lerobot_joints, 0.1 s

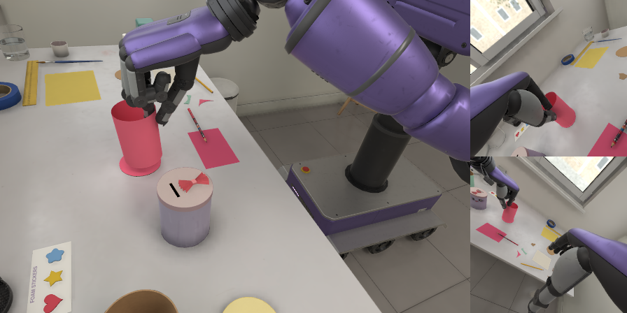R joints 106 39 -76 123 69 -98 80, 682 -169 301, 0 0 -100, 100 0 0, 168, tips 26 -18 216, 37 182 218, 7 183 219, -22 184 213, -49 181 180. L joints 70 27 -46 85 41 -73 25, 1002 217 148, 15 -4 -99, -95 27 -16, 0, tips 26 -69 219, 28 -93 221, 11 -76 120, -17 -72 106, -38 -70 96. Torso joints 329. Camera 1048 765 494, -31 -70 -64, -94 32 10
{"right_j1.pos": 105.9, "right_j2.pos": 38.8, "right_j3.pos": -76.1, "right_j4.pos": 123.3, "right_j5.pos": 68.8, "right_j6.pos": -98.1, "right_j7.pos": 80.2, "right_grip.pos": 100, "right_thumb_x.pos": 26.1, "right_thumb_y.pos": -18.5, "right_thumb_z.pos": 216.2, "right_index_x.pos": 36.9, "right_index_y.pos": 182.3, "right_index_z.pos": 218.3, "right_middle_x.pos": 6.9, "right_middle_y.pos": 183.1, "right_middle_z.pos": 219.3, "right_ring_x.pos": -21.9, "right_ring_y.pos": 183.8, "right_ring_z.pos": 212.8, "right_little_x.pos": -49.1, "right_little_y.pos": 180.7, "right_little_z.pos": 180.0, "left_j1.pos": 70.4, "left_j2.pos": 27.0, "left_j3.pos": -46.5, "left_j4.pos": 85.3, "left_j5.pos": 41.2, "left_j6.pos": -73.4, "left_j7.pos": 24.9, "left_grip.pos": 0, "left_thumb_x.pos": 25.8, "left_thumb_y.pos": -68.8, "left_thumb_z.pos": 219.0, "left_index_x.pos": 28.5, "left_index_y.pos": -93.5, "left_index_z.pos": 220.8, "left_middle_x.pos": 11.3, "left_middle_y.pos": -76.5, "left_middle_z.pos": 119.6, "left_ring_x.pos": -17.4, "left_ring_y.pos": -71.8, "left_ring_z.pos": 106.1, "left_little_x.pos": -37.7, "left_little_y.pos": -70.3, "left_little_z.pos": 96.2, "t1.pos": 329.5}

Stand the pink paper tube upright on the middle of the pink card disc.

{"right_j1.pos": 105.9, "right_j2.pos": 38.9, "right_j3.pos": -76.0, "right_j4.pos": 123.2, "right_j5.pos": 69.0, "right_j6.pos": -98.0, "right_j7.pos": 80.1, "right_grip.pos": 100, "right_thumb_x.pos": 26.1, "right_thumb_y.pos": -18.5, "right_thumb_z.pos": 216.2, "right_index_x.pos": 36.9, "right_index_y.pos": 182.3, "right_index_z.pos": 218.3, "right_middle_x.pos": 6.9, "right_middle_y.pos": 183.1, "right_middle_z.pos": 219.3, "right_ring_x.pos": -22.0, "right_ring_y.pos": 183.8, "right_ring_z.pos": 212.8, "right_little_x.pos": -49.1, "right_little_y.pos": 180.7, "right_little_z.pos": 180.0, "left_j1.pos": 69.4, "left_j2.pos": 27.2, "left_j3.pos": -46.5, "left_j4.pos": 86.1, "left_j5.pos": 39.3, "left_j6.pos": -71.6, "left_j7.pos": 25.8, "left_grip.pos": 0, "left_thumb_x.pos": 26.1, "left_thumb_y.pos": -76.7, "left_thumb_z.pos": 216.9, "left_index_x.pos": 29.3, "left_index_y.pos": -86.4, "left_index_z.pos": 218.8, "left_middle_x.pos": 11.3, "left_middle_y.pos": -76.5, "left_middle_z.pos": 119.5, "left_ring_x.pos": -18.0, "left_ring_y.pos": -72.7, "left_ring_z.pos": 106.4, "left_little_x.pos": -37.0, "left_little_y.pos": -70.3, "left_little_z.pos": 96.2, "t1.pos": 329.4}
